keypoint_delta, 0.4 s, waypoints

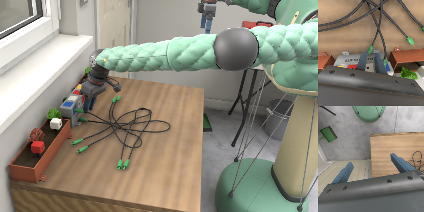R 243 408 1397, 0 100 0, 4 0 -100, 110. L -225 645 1030, -27 96 -2, -39 -12 -91, 23. Camera 710, 4 51 86, 100 -8 0

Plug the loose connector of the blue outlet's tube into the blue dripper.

R501499500 L499505499501501501501501501
